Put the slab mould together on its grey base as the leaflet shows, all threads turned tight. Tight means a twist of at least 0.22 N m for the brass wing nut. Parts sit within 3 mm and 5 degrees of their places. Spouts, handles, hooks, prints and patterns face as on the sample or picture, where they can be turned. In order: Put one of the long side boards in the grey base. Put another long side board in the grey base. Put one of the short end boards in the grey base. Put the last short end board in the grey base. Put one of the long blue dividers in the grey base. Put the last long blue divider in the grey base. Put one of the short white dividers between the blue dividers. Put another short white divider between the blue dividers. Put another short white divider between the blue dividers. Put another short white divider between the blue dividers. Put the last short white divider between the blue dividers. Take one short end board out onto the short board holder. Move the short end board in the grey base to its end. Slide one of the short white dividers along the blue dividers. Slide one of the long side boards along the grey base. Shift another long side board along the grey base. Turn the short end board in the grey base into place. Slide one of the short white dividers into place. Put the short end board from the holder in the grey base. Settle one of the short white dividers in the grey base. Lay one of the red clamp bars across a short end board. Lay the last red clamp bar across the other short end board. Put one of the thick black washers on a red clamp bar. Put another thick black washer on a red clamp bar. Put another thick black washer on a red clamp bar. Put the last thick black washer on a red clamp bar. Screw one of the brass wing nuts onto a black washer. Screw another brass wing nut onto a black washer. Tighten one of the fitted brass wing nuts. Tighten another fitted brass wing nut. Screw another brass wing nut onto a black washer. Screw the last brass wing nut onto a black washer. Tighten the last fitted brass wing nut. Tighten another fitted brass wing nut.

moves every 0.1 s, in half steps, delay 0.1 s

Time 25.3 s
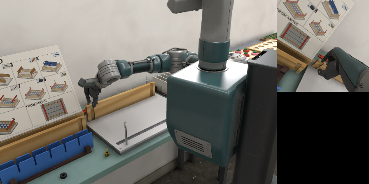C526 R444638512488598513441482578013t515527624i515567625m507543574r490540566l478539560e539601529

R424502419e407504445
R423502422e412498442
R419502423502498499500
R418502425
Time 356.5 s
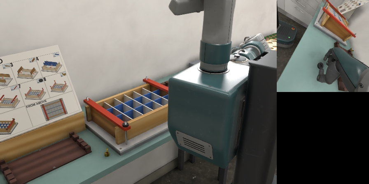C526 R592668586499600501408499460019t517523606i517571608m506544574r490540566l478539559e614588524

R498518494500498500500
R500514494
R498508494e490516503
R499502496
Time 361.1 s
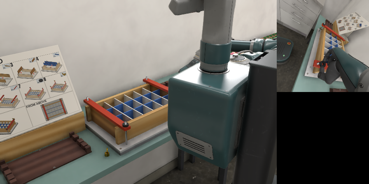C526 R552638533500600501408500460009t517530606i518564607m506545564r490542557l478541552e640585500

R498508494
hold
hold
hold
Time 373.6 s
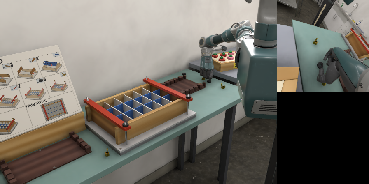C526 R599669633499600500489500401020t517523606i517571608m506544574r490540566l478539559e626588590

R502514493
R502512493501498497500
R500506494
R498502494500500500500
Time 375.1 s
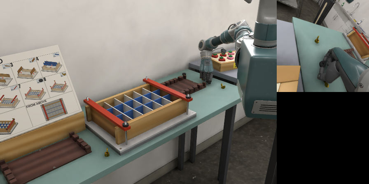C526 R599673633500600500489500401011t517528606i518564607m506544574r490540566l478539559e623588590

Rt500500499i500499500
Rt500502499i500497499m500500497r500500497l501500498
hold
Rt500504499i500496499m500500497r500500497l501500497
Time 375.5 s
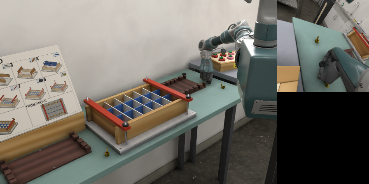C526 R599673633500600500489500401010t517528606i518563607m506544573r490540565l478539559e623588590

Ri501496499m500500497r500500497
Rm500500497l500500498
Rm500500497r500500497l500500498
Rm500500497l500501498
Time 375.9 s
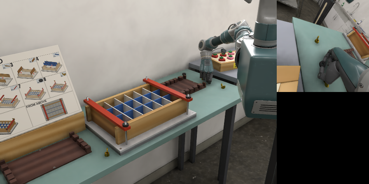C526 R599673633500600500489500401009t517530606i518563608m506544569r490540562l479539556e623588590

hold
R501500496m500500497r500501498l500501498
hold
hold
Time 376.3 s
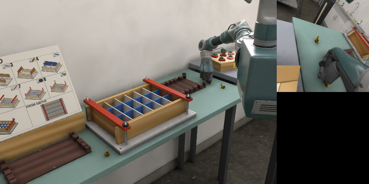C526 R599673633500600500489500401009t518530606i518563608m506544566r490540559l478540553e623588590

R501496496i500495498m500501499r500501499l500501499
R501490496
R498478494
R493464492500502500500
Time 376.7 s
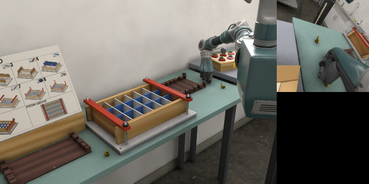C526 R599672633500600500489500401009t518530606i518563608m506544564r490541558l478541552e624588590

R481454487500504500500
R465448484500506500500
R447446477500510500500
R428448472500514500500
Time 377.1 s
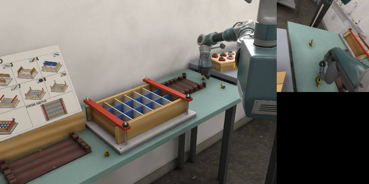C526 R595663631500600500487500401009t518530606i518563608m506545564r490541558l478542552e629587589

R416454468500518500500
R409460464500522500500
R408464460500526500500
R407466458501530502500
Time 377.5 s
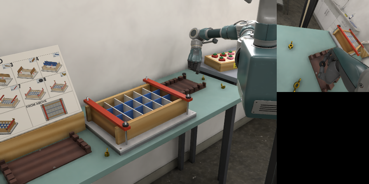C526 R577653625500600501474501404009t518530606i518563608m506545564r490541558l478542552e630587588

R408468456501534502500
R410468453498538501500e492504500
R411470450498538501500e492506500
R411472450501536502500
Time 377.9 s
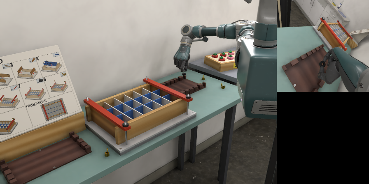C526 R557646615500600500451500413009t518530606i518563608m506545564r490541558l478542552e628587589

R411476450501532502500
R410478449501526502500
R410480447500520500500
R410482447500516500500
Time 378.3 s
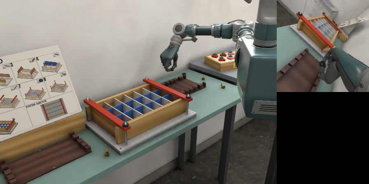C526 R537641605500600500432500427009t518530606i518563608m506545564r490541558l478542552e624587590

R412484446501512502500
R414486447501510502500
R424490451501508502500
R437498459501508502500
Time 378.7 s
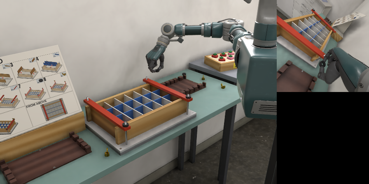C526 R517637594500600500425500434009t518530606i518563608m506545564r490541558l478542552e612585592

R455504470
R473506479500504500500
R488506489
R496506495
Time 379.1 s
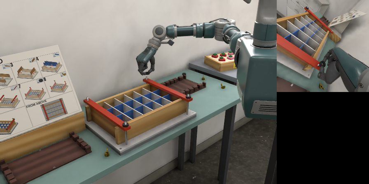C526 R506638587500600500422500438009t518530606i518563608m506545564r490541558l478542552e604585593

R501504497
hold
hold
hold
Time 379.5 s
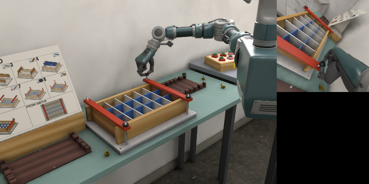C526 R506639587500600500422500438009t518530606i518563608m506545564r490541558l478542552e603585593

hold
hold
hold
R502498499
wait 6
R503500497
R503502497t499501499i501494497r500501500
R501504497
R501506497
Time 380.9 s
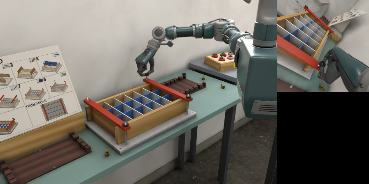C526 R506640587500600500422500438009t517530606i518563608m506545564r490541557l478542552e603585593

R501508497499500503500
R501508497
R501508497500500500500
R501508497
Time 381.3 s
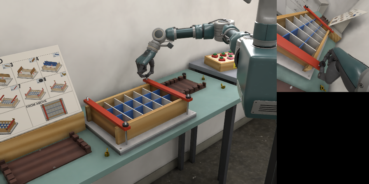C526 R506641587499600500422499438009t517530606i518563608m506545564r490542558l478542552e603585593

R501510497
R503508497
R503508497
R501508497
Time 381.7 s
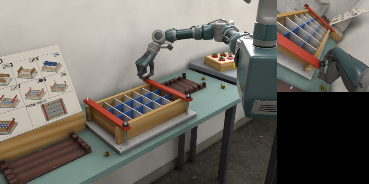C526 R506644587499600500422499438009t517530606i518563608m506545564r490542558l478542552e603586593

R501508497
R501504497
R501498497
hold
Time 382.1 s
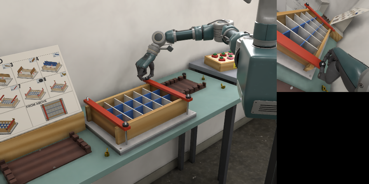C526 R506645587499600500422499438009t517530606i518563607m506545564r490542558l478542552e603586593

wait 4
Ri501495498
Rt500501500i501498499
Rt500499500i499500500
Ri500501500
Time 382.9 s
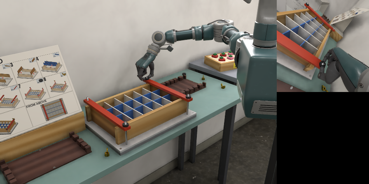C526 R506645587499600500422499438009t517530606i518563607m506545564r490542558l478542552e603586593

Rt500498500i500502500
Rt500497500i500502500
Rt499496500i499503500
Rt499496500i499505500m500499504r500500502l501498502
